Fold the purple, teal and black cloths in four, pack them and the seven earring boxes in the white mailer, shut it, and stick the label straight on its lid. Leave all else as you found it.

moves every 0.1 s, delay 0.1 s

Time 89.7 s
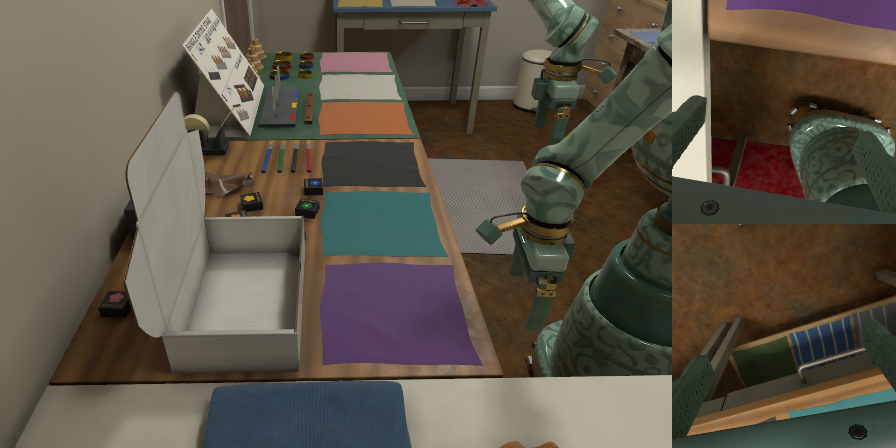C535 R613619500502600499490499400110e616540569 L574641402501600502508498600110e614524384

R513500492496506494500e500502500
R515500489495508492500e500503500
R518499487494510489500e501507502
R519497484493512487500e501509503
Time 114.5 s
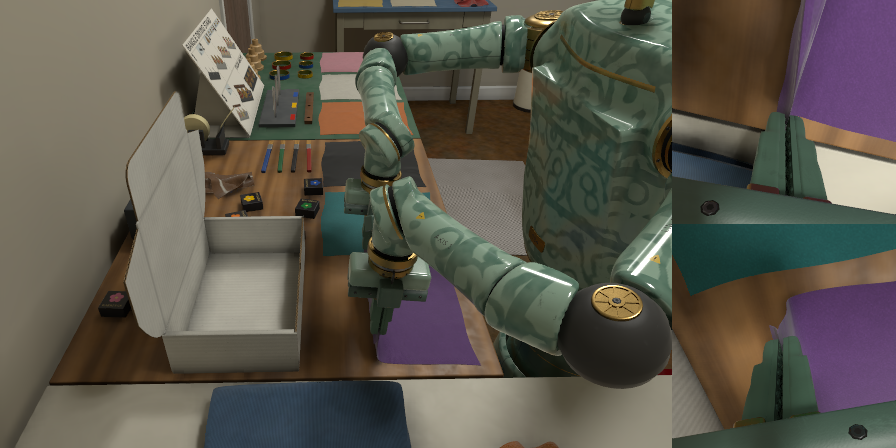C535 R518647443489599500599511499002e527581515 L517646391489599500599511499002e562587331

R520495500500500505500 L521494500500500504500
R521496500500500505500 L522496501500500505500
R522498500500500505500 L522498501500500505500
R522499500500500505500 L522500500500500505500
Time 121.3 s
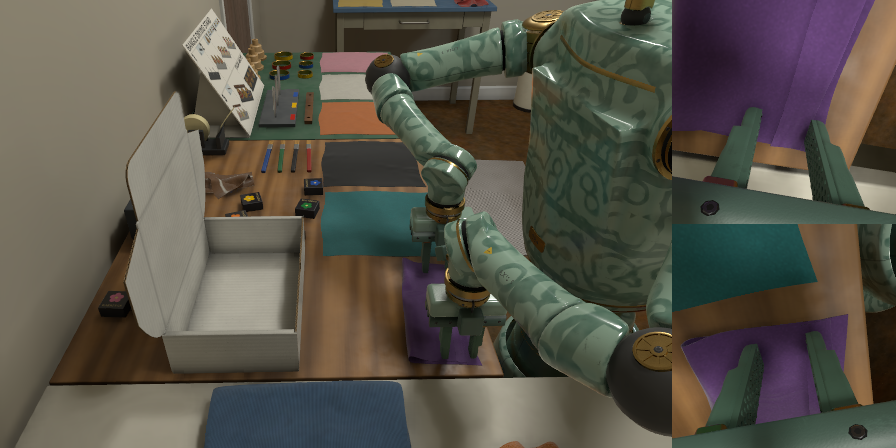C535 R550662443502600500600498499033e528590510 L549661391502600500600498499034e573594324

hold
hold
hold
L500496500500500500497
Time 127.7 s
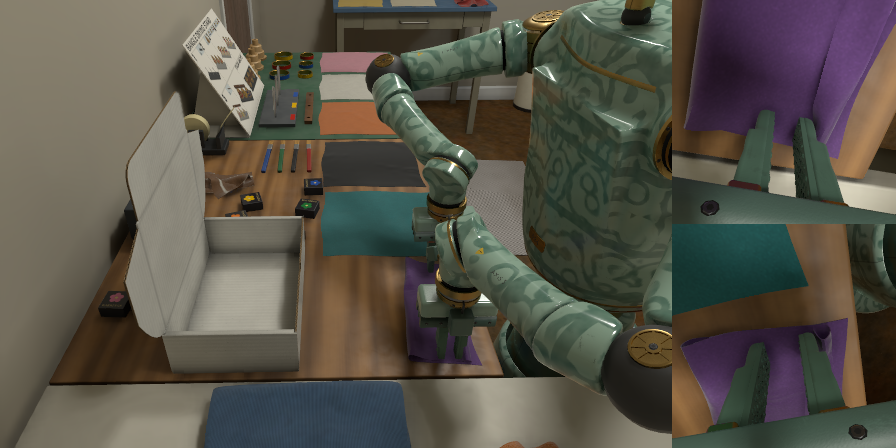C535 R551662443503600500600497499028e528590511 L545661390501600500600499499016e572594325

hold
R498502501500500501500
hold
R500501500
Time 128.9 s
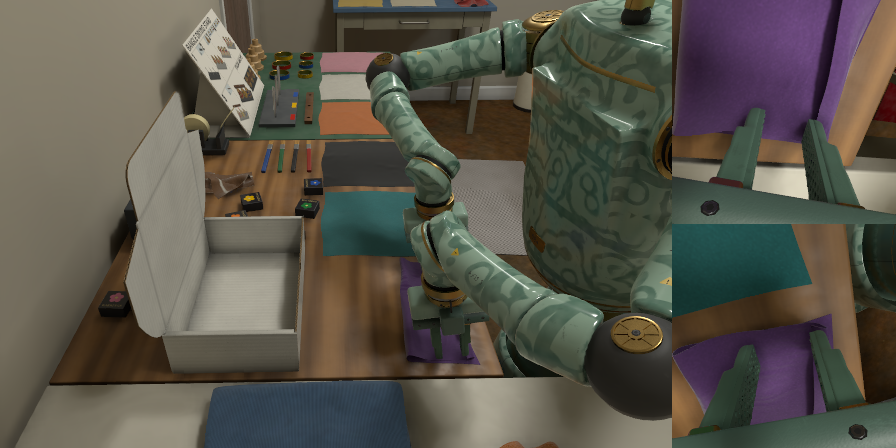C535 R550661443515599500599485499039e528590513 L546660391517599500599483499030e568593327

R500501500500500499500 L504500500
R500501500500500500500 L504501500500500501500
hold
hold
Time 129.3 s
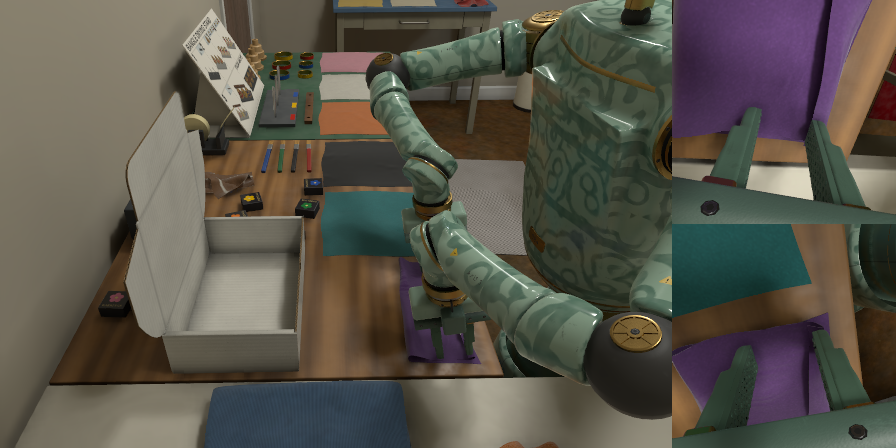C535 R550660443517599500599483499043e528590513 L547660391519598500598481499035e568593327

hold
R501502500500500502503 L502501499500500502503
R501502500500500505507 L502502499500500505507
R501502500500500505500 L503502500500500506500
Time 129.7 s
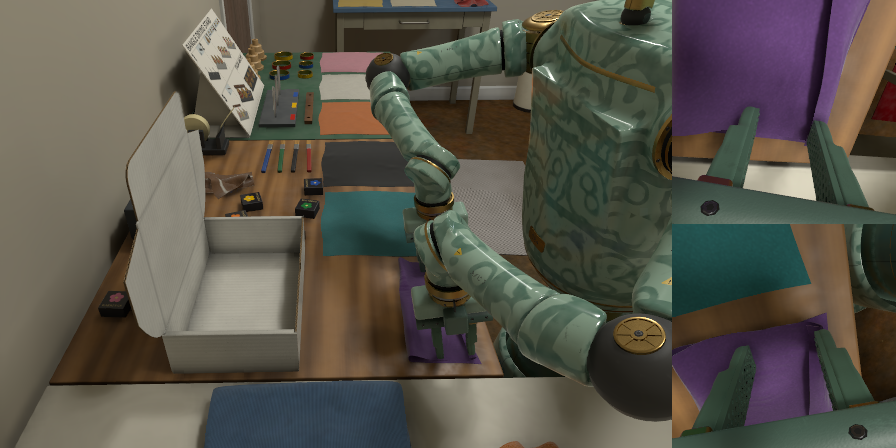C535 R550660443514599500599486499050e528590513 L547660390516599500599484499041e569593326

R501502500500500504504 L503502500500500505504
R501502500500500503500 L503502500500500504500
R501502500500500502504e501505501 L503501500500500503504
R502502501500500502500 L503501500500500502500
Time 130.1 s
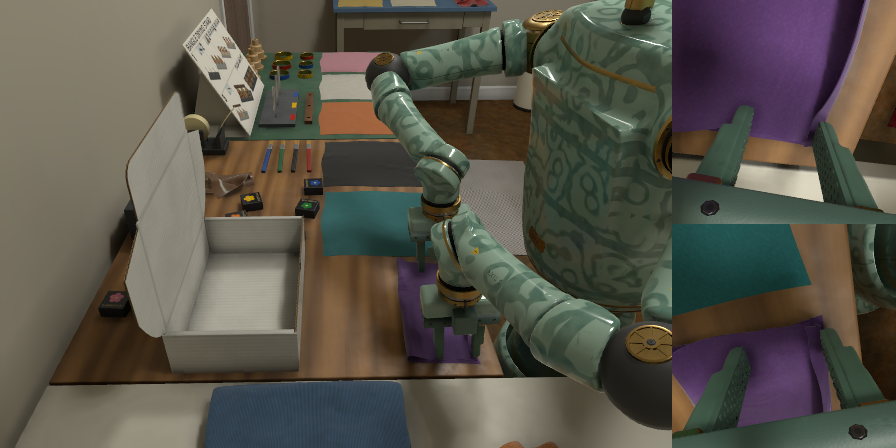C535 R551661443509600500600491499054e528590512 L548660390509600500600491499046e571593325

R502502501500500502500 L502501500500500502500
L502501500
R501501500
hold
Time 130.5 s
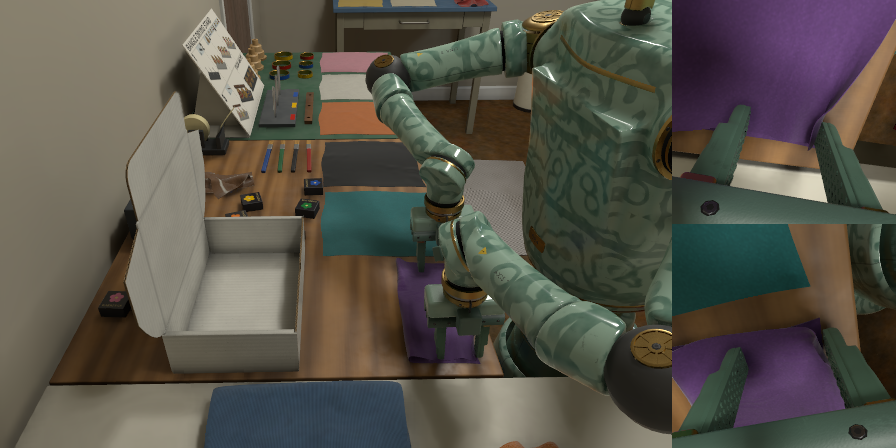C535 R551661444505600500600495499058e528591511 L549661390506600500600494499050e572594324

hold
hold
R500494500500500501500 L501494500500500501500
R500488500500500503500 L501487500500500503500
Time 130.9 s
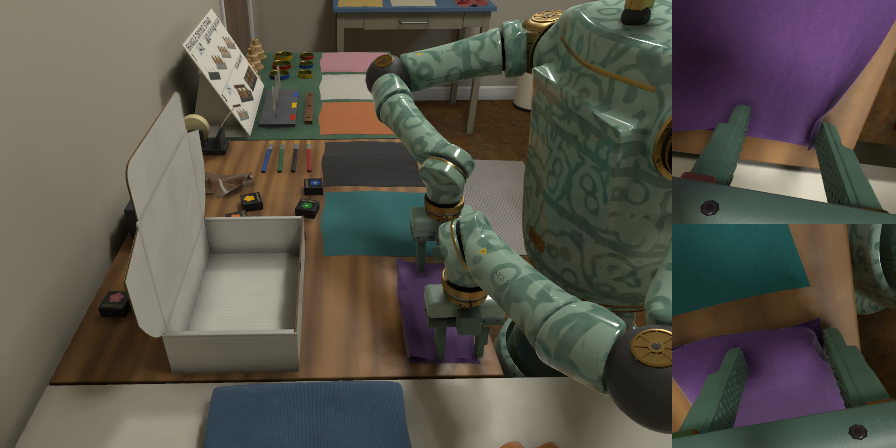C535 R551661443505600500600495499058e528591511 L549661390506600500600494499050e572594324

R500484500499500503500 L500484500500500504500
R499483502500500503494 L500483500500500504497
R497476509500500502500 L499477502
R495469516500500501494 L497470504500500501497
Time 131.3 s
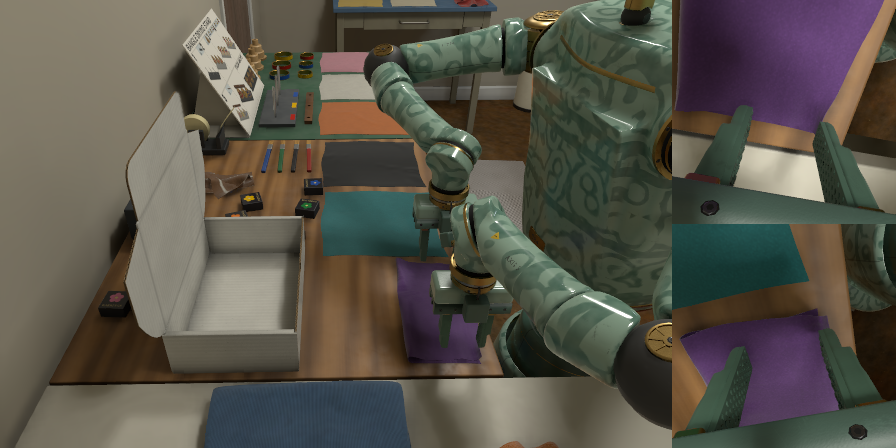C535 R550654444500600500600500500052e527585511 L549653390500600500600500499047e573590323

R495466520 L495467505
R495467520500500500495 L496467504500500499496
R495466520 L496467503
R495468519 L496469504
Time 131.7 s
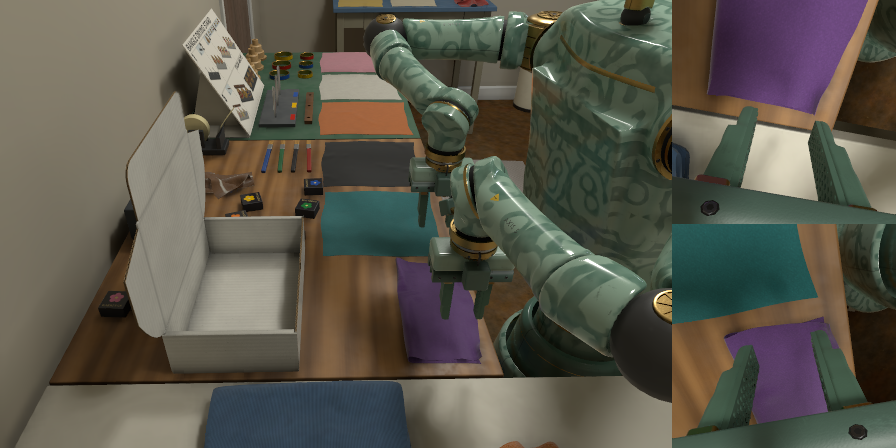C535 R548639453500600499600500499041e527573520 L547639392500600501600500499040e570582323

R497481511 L498481503
R499494504 L500494501
R500499500 L500500499
hold
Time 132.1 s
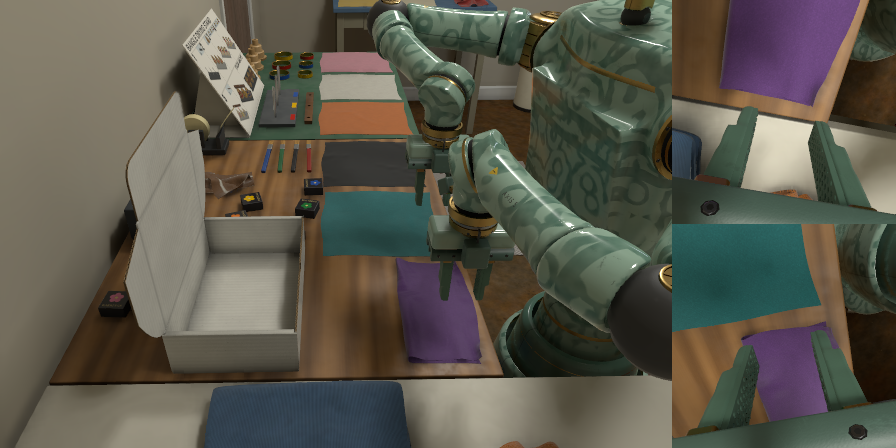C535 R547632457500600500600500499041e529566526 L546632393500600500600500499040e568576324

hold
B503500497
B508499492
B514499486
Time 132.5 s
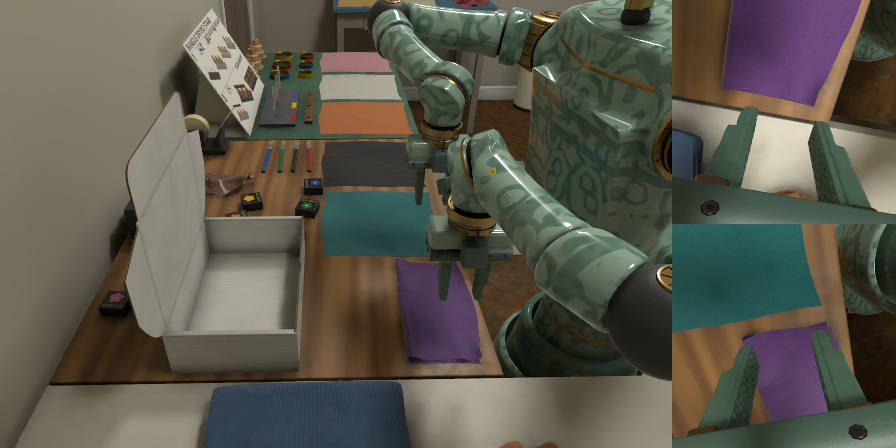C535 R546632457500600500600500499041e528566527 L545632393500600500600500498040e567576324

B518499482
B520499479
B520498479
B520498480
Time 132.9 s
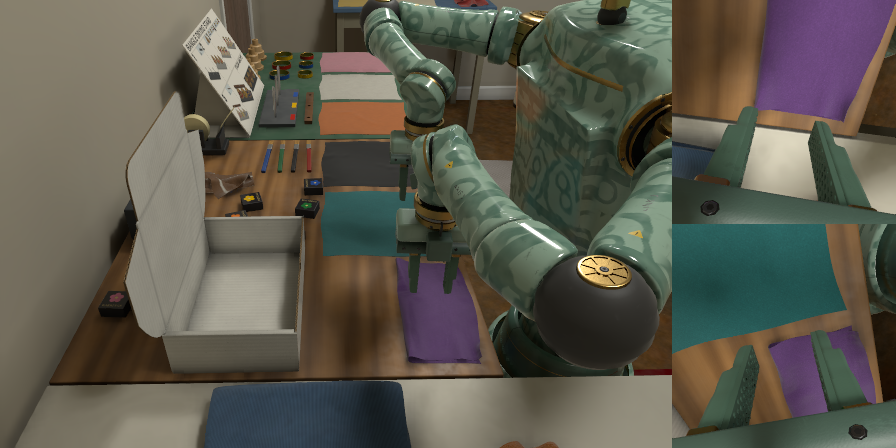C535 R539632462500600500600500493041e525566531 L534632398501600500600500493040e553576327

B517499483
B513499487
B507499493
hold
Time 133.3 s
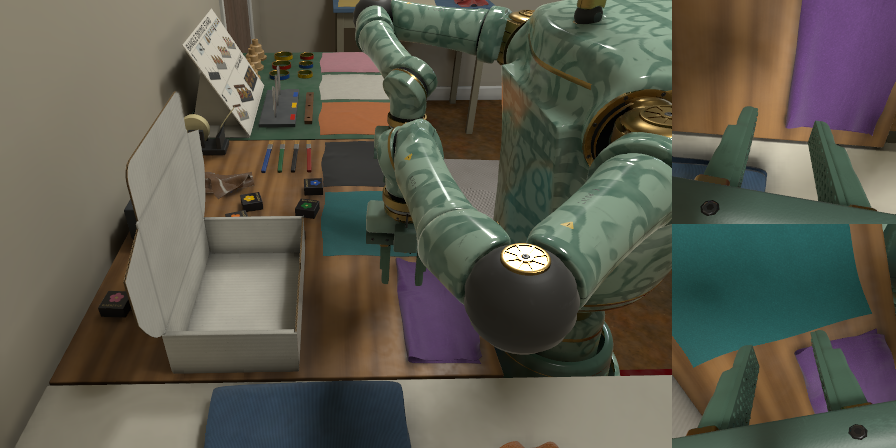C535 R533632466500600500599500488041e523566537 L525632403501600500599499488040e540576331

hold
hold
hold
hold
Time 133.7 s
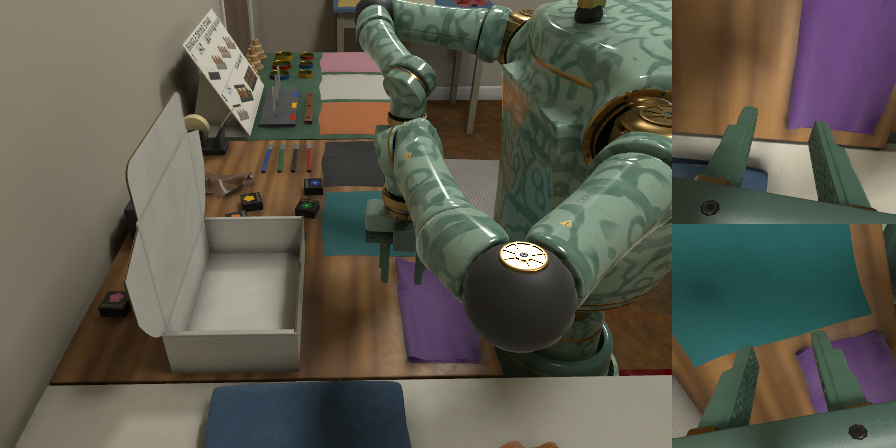C535 R533632466500600500599500488041e522566537 L525632403500600500599500488040e539576332

hold
R500500508 L504502502500492500500
R498502517500499500497 L506505505500485500500
R497502520500498500500 L507506507500482500500
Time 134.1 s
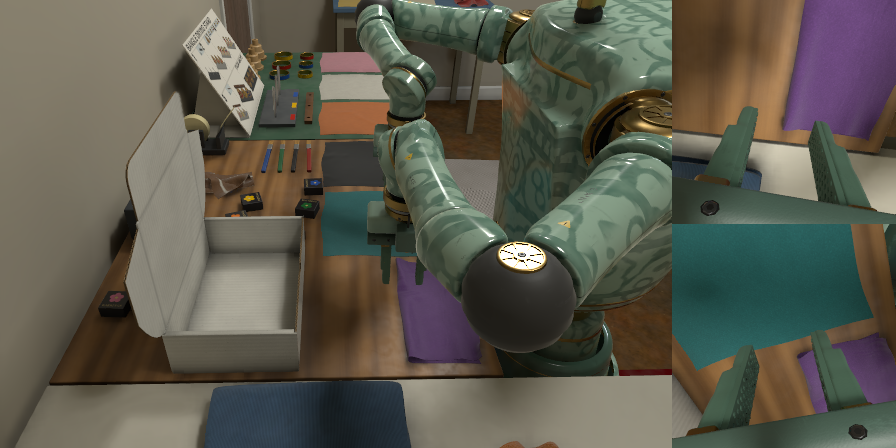C535 R532633469500600500599500489041e523566539 L526633403501600501600499496040e539576332

R498502520 L508506506500482500500
R498502519500499500500 L508506505500482500500
R498502519500498500500 L508506505499482500497
R497502520 L507506505499482500500
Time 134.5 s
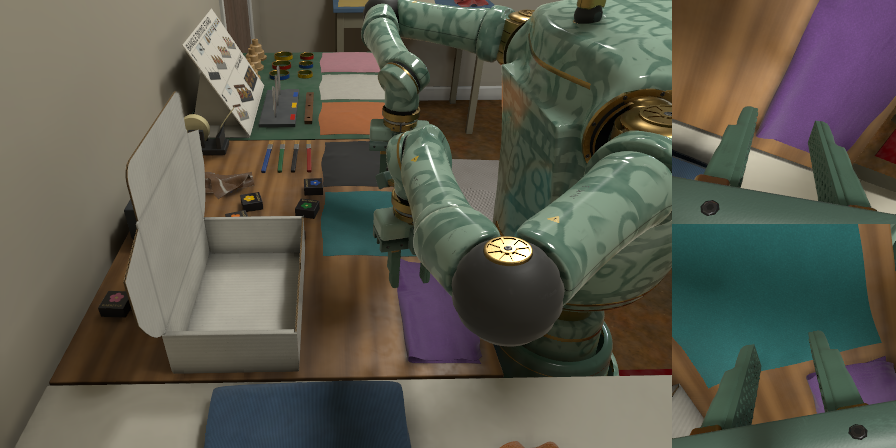C535 R531634477500600499600500491038e528568548 L529636406500600501597499523040e537576334

R497502520501499500500 L507506506500482500500
R498502519501499500500 L507506505500483500500
R498501519500499500497 L508506505500483500500
R498501519500498500500 L508506506500482501500
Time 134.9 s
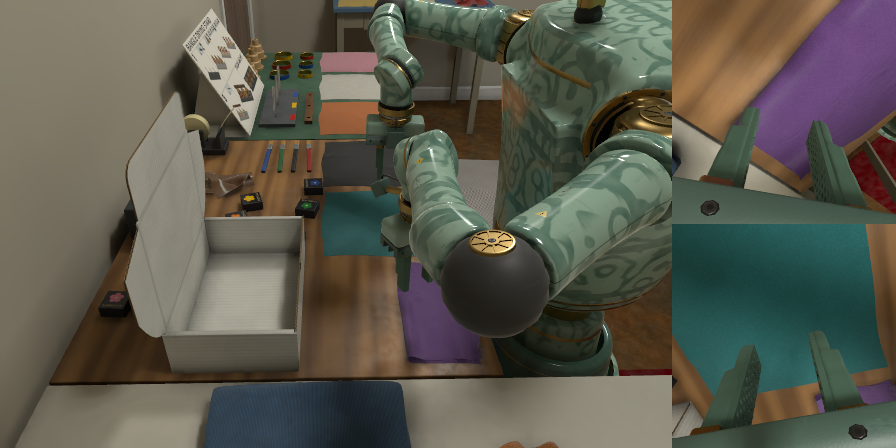C535 R530635486500600500600500493038e534569557 L532639408501600500587499549037e535576336

R498502519 L507506506500482500500
R498502519501499500500 L507506505500482500500
R497502519501499500500 L508506505500482500497
R497502519500499500500 L508506505500483500500
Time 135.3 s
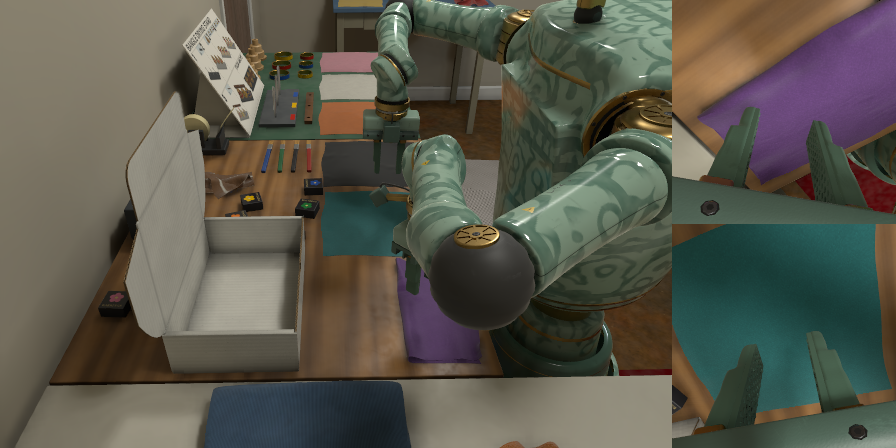C535 R529635494500600500600500495035e541571564 L535642411500600500570500571037e533577339

R498502519500498500500 L507506506500483500500
R498502519 L507506506500482500500
R497501519500499500497 L508506505500482500500
R497501520500499500500 L508506505500482500500e496506507
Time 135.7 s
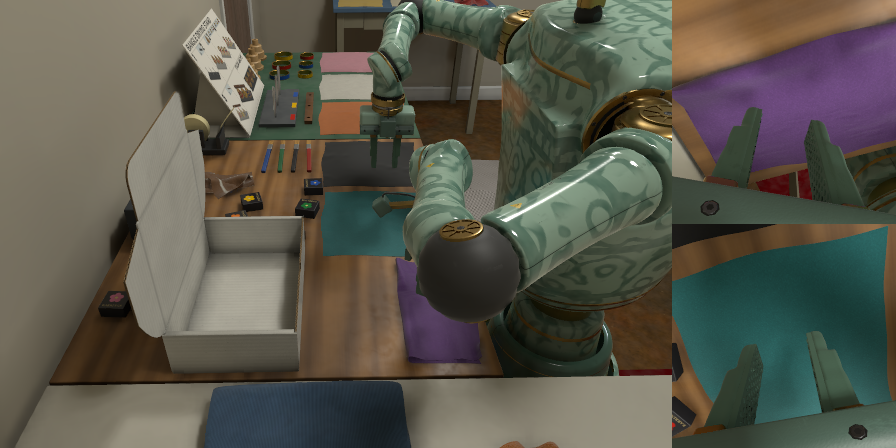C535 R528637503500600500600500498034e549572571 L539645413500600500549500587034e531578342

R498502518501499500500 L508506505500482500500e497508507
R499501511501499500500 L507506505500482500500e496505508
L507506505500482500500
L507506505500482500500
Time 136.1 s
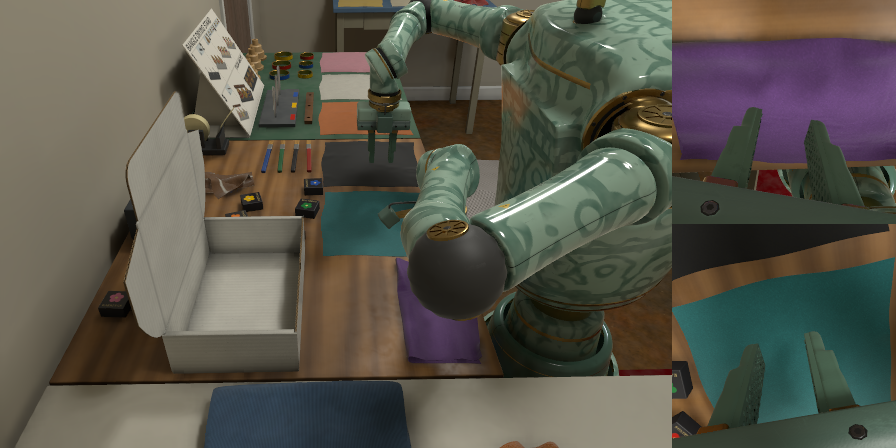C535 R527637509500600500600500499032e555573575 L542648415500600500522500597034e529580345

L507507505500484500500
L505512503500490500500
L503517501
L502519500
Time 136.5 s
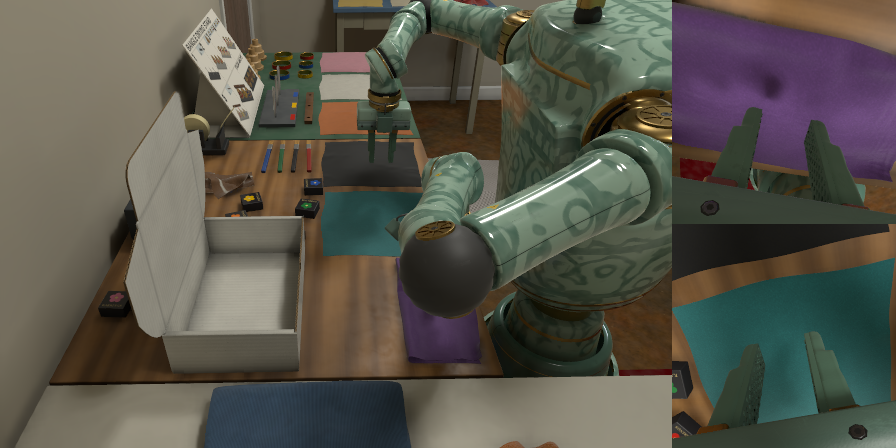C535 R527637509500600500600500499032e555573575 L544652417500600500503500600034e527582348

L501518500
L501513500
L501507500
L501504500
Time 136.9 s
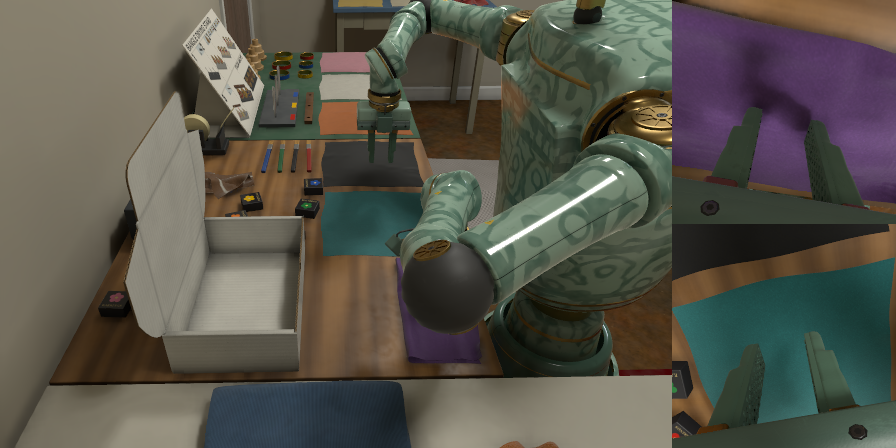C535 R527637509500600500600500499032e555573575 L544659417500600500503500600034e528588348

L500504500
L500504500
L500503499
L501502499
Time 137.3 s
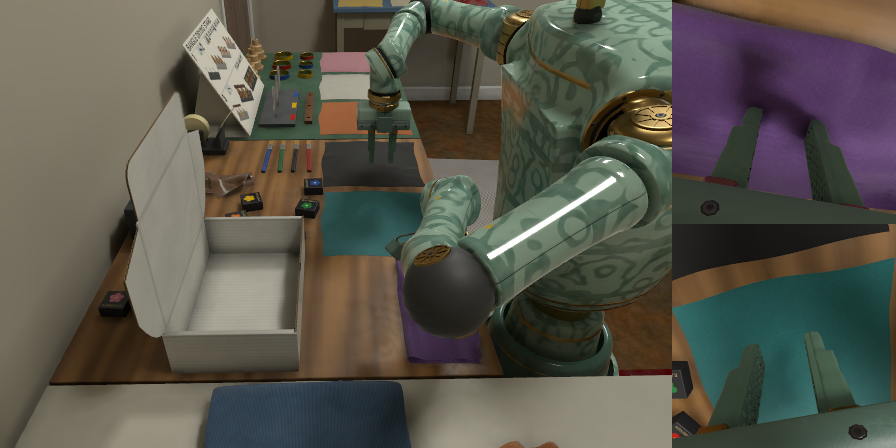C535 R527637509500600500600500499032e555573575 L544661417500600500503500600034e529590348

L501501500500500500497
L501501500500500500508
hold
hold
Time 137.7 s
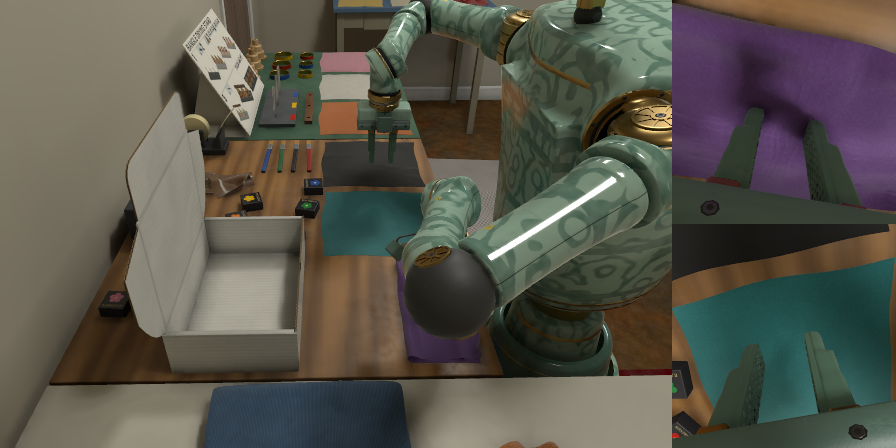C535 R527637509500600500600500499032e555573575 L544661417500600500503500600031e529590348

hold
hold
hold
hold
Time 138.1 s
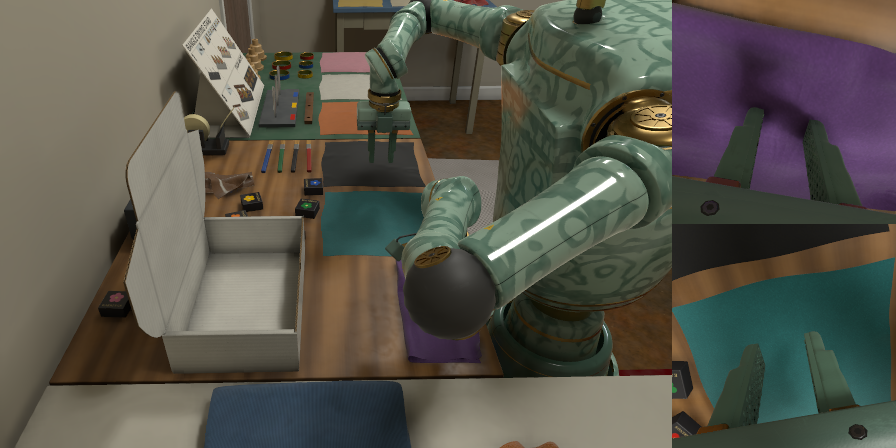C535 R527637509500600500600500499032e555573575 L544661417500600500503500600031e529590348

L500502500
L500503500499500500496
hold
L501503499500500500500
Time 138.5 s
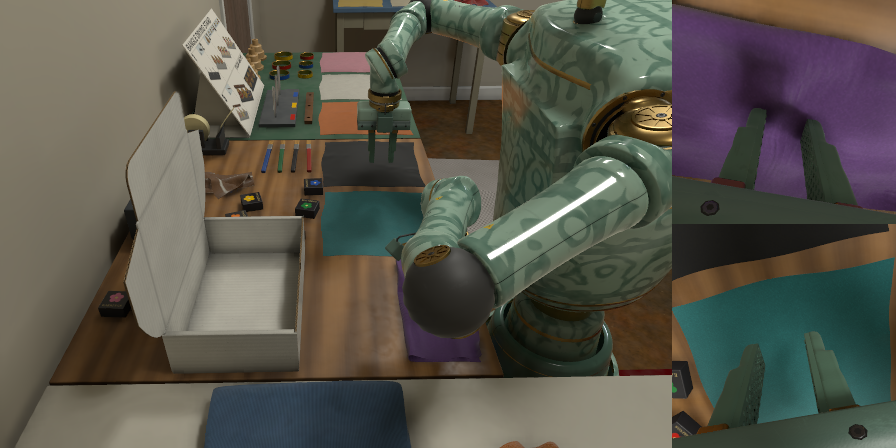C535 R527637509500600500600500499032e555573575 L544661417500600500503500600028e529590349

hold
L501503499500500500495
hold
L500503499499500500496
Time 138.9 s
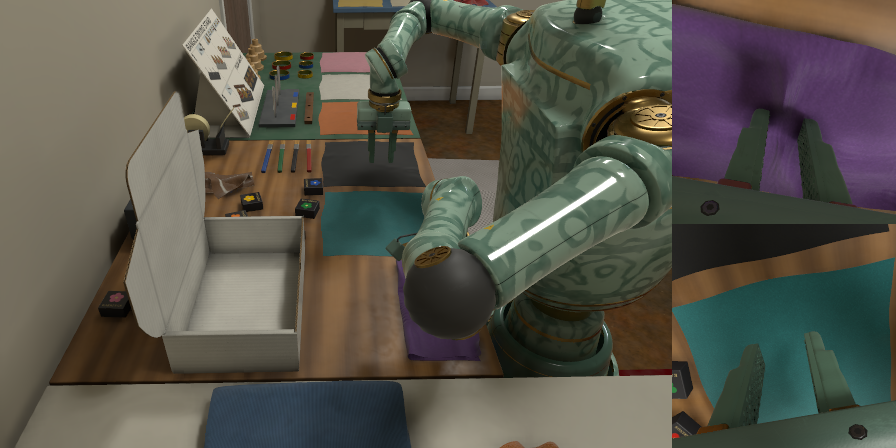C535 R527637509500600500600500499032e555573575 L544661417499600501504499600023e529590348

hold
L500503499500500499495
hold
L501503499500500500495
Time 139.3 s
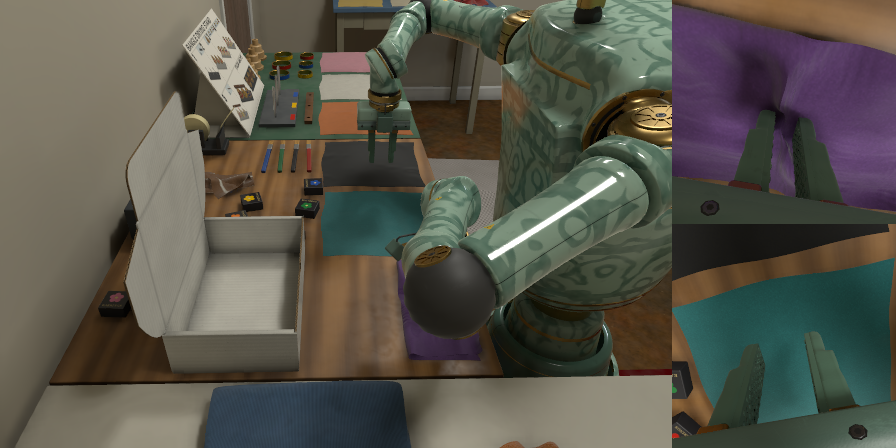C535 R527637509500600500600500499032e555573575 L544661417500600500504500600015e529590348

hold
L501503500499500500497
hold
L500503499500500500497
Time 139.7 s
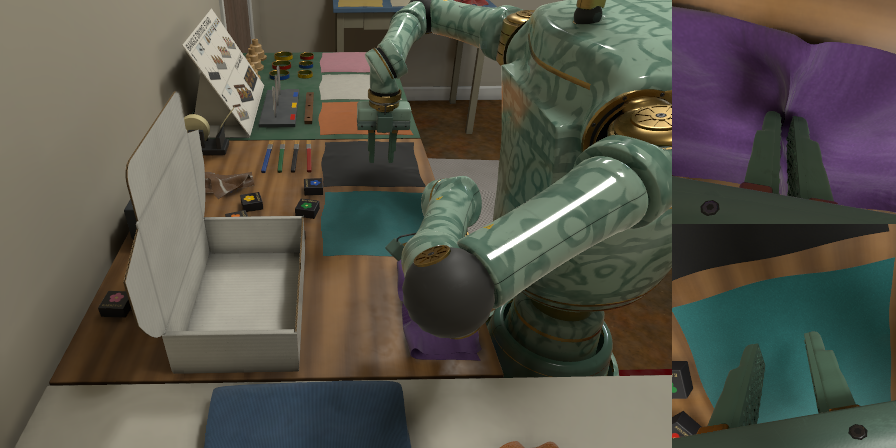C535 R527637509500600500600500499032e555573575 L544661417500600500504500600007e529590349

hold
hold
hold
hold
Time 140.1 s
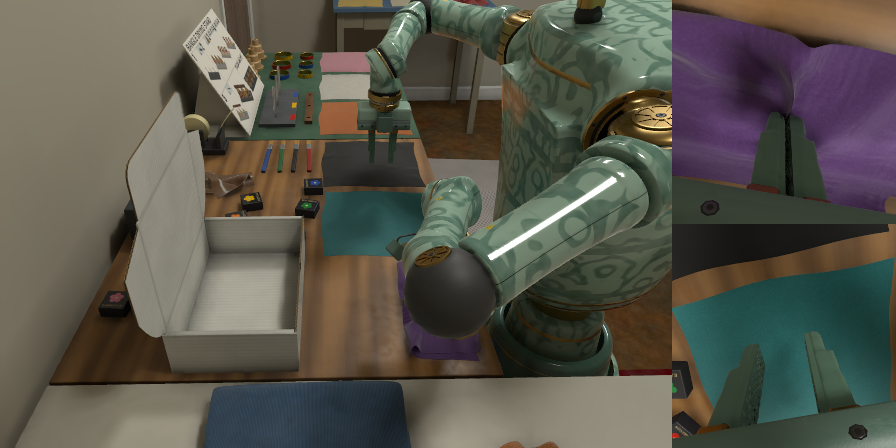C535 R527637509500600500600500499032e555573575 L544661417500600500504500600002e529590348

hold
hold
hold
hold
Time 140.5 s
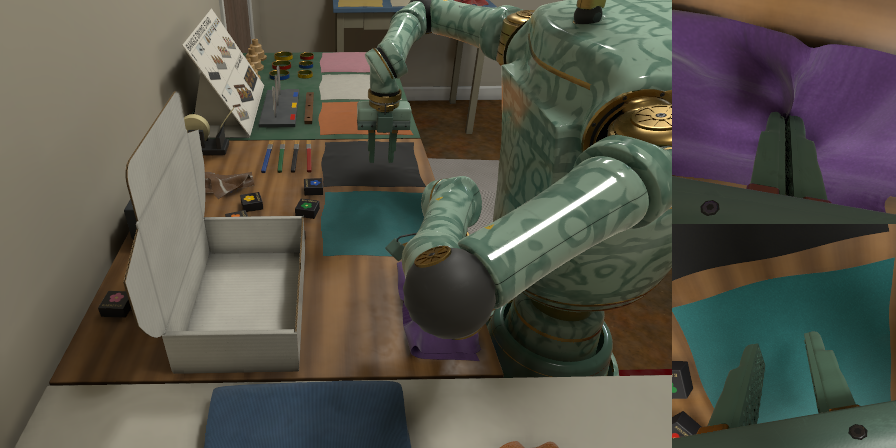C535 R527637509500600500600500499032e555573575 L544661417500600500504500600002e529590348

hold
hold
hold
hold
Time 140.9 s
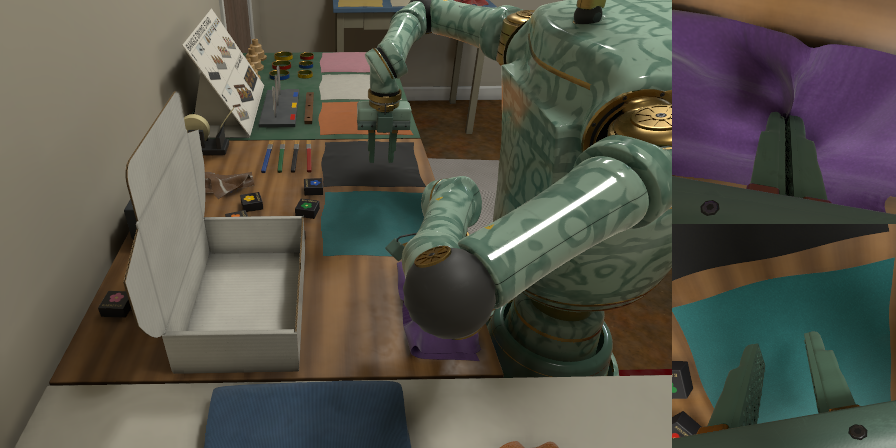C535 R527637509500600500600500499032e555573575 L544661417500600500504500600002e529590348

hold
hold
hold
hold
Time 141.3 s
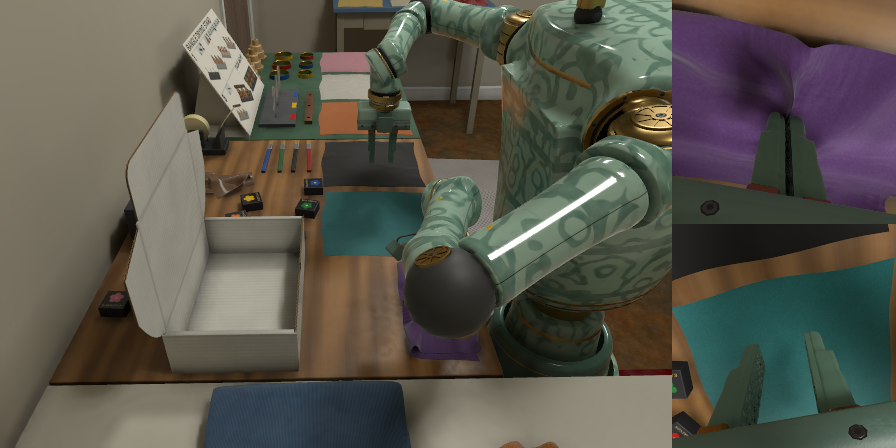C535 R527637509500600500600500499032e555573575 L544661417500600500504500600002e529590348

hold
hold
hold
hold
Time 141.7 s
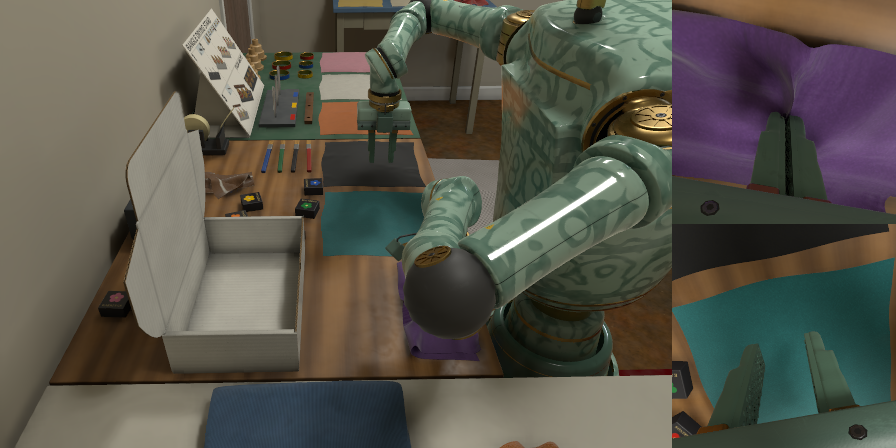C535 R527637509500600500600500499032e555573575 L544661417500600500504500600002e529590348

hold
hold
hold
hold
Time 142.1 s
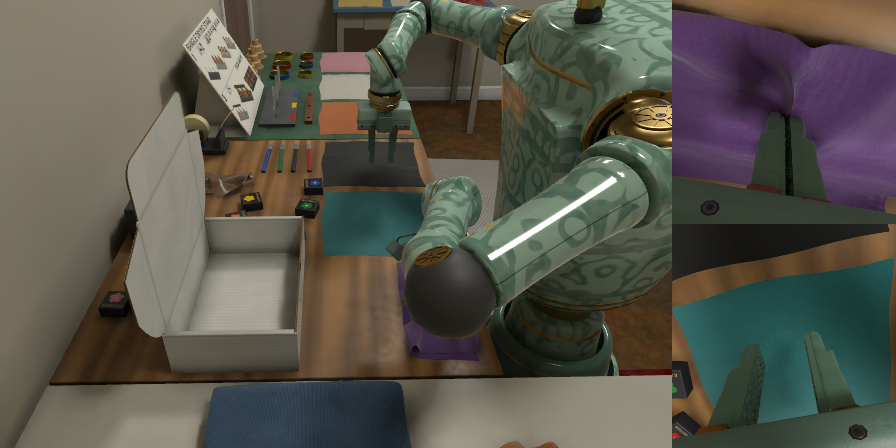C535 R527637509500600500600500499032e555573575 L544661417500600500504500600002e529590348

hold
hold
hold
hold
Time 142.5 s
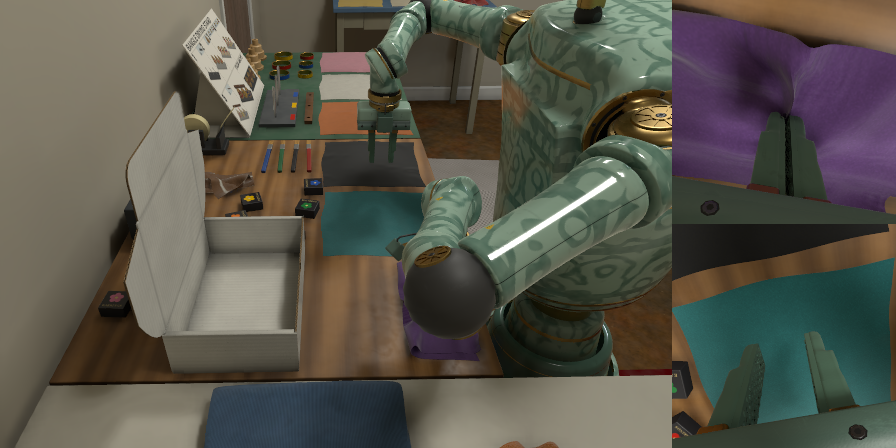C535 R527637509500600500600500499032e555573575 L544661417500600500504500600002e529590348

hold
hold
hold
hold
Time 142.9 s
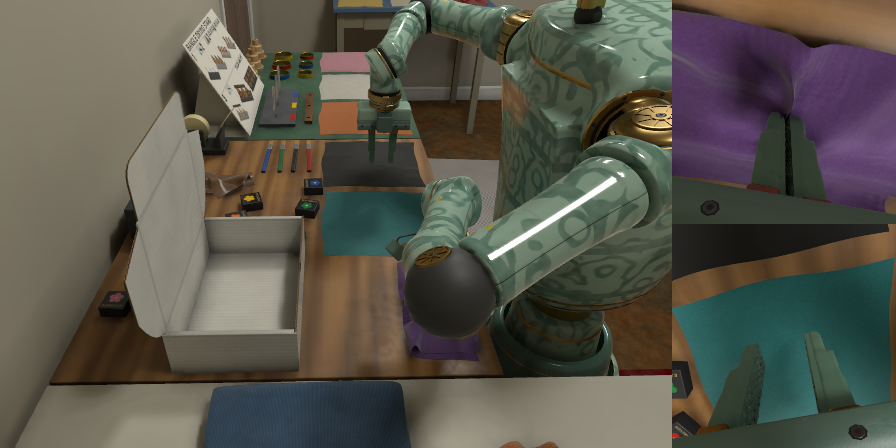C535 R527637509500600500600500499032e555573575 L544661417500600500504500600002e529590348

hold
hold
hold
hold
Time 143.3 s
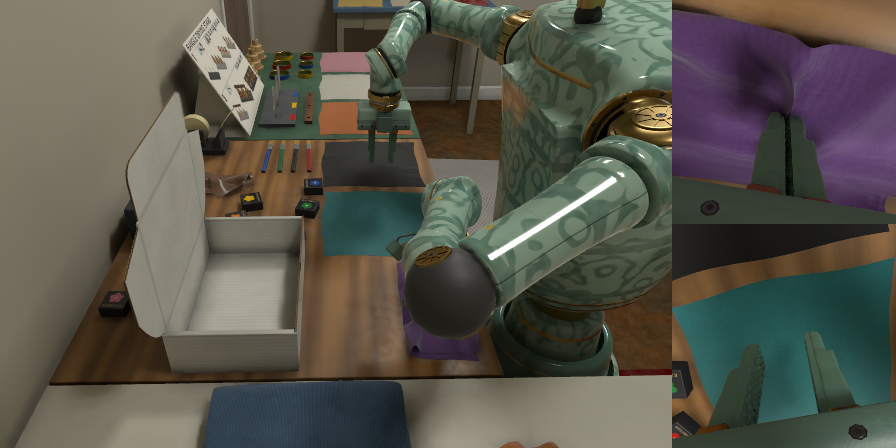C535 R527637509500600500600500499032e555573575 L544661417500600500504500600002e529590348

hold
hold
hold
hold
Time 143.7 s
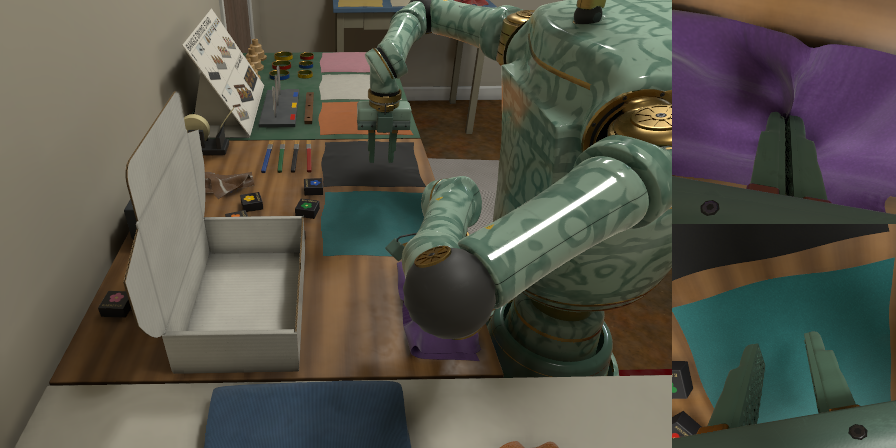C535 R527637509500600500600500499032e555573575 L544661417500600500504500600002e529590348

hold
hold
hold
hold
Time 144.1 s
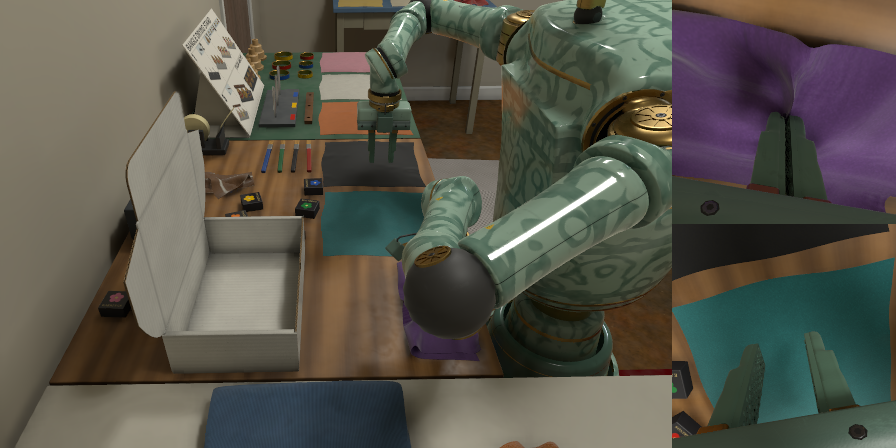C535 R527637509500600500600500499032e555573575 L544661417500600500504500600002e529590348

hold
hold
hold
hold
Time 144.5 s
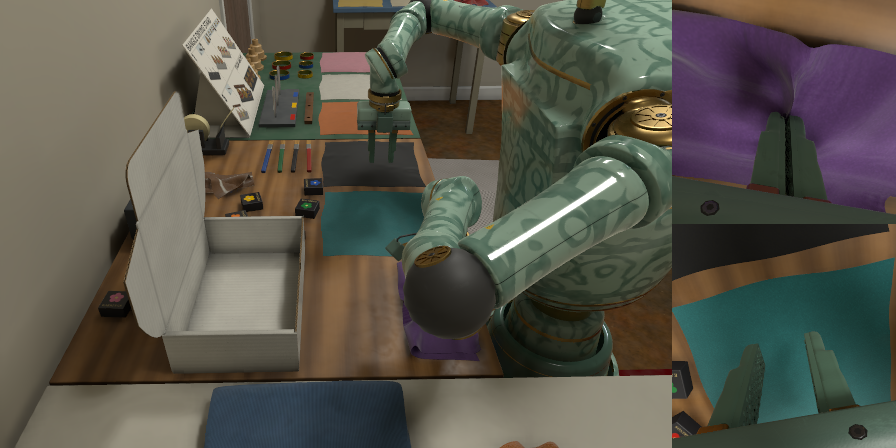C535 R527637509500600500600500499032e555573575 L544661417500600500504500600002e529590348

hold
hold
hold
hold
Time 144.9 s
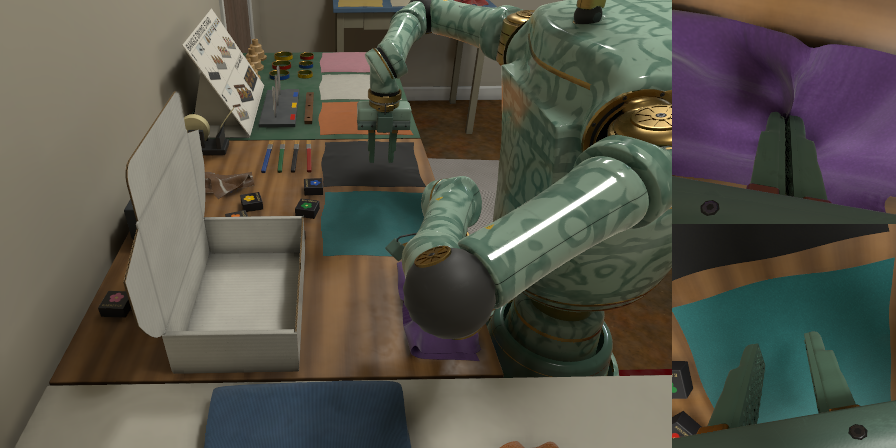C535 R527637509500600500600500499032e555573575 L544661417500600500504500600002e529590348

hold
hold
hold
L500499499
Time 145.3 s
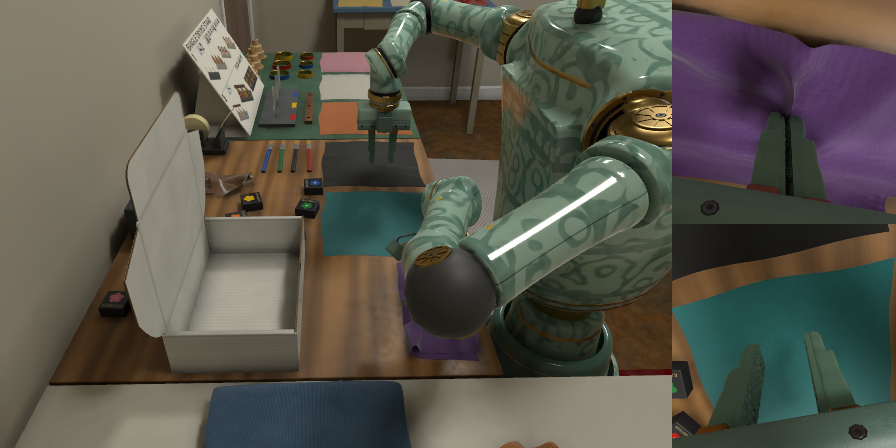C535 R527637509500600500600500499032e555573575 L544661417500600500504500600002e529590348

L500495499
L500492500
L500491501
L500491501
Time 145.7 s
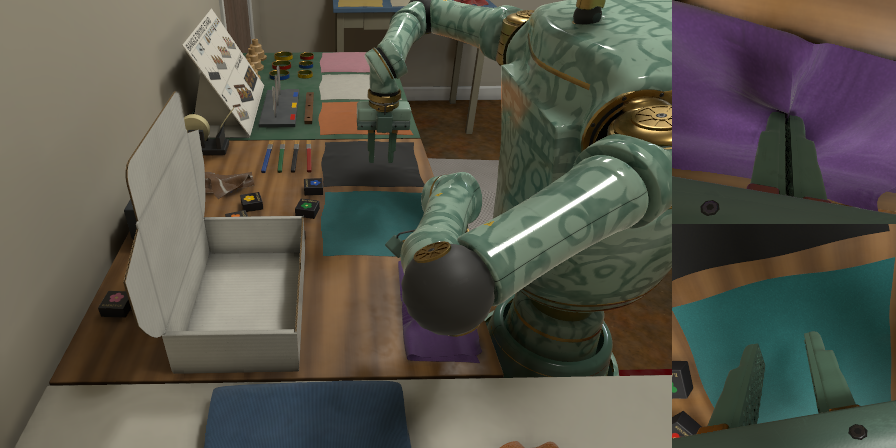C535 R527637509500600500600500499032e555573575 L544659417500600500504500600002e528589348

L500491500
L500490500
L500491500
L500491500
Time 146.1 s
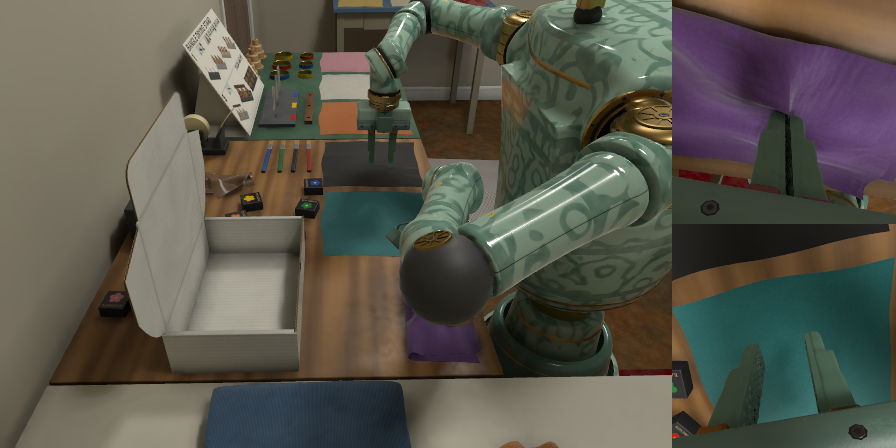C535 R527637509500600500600500499032e555573575 L544655417500600500504500600002e528585348

L499492500
L500495500
hold
hold
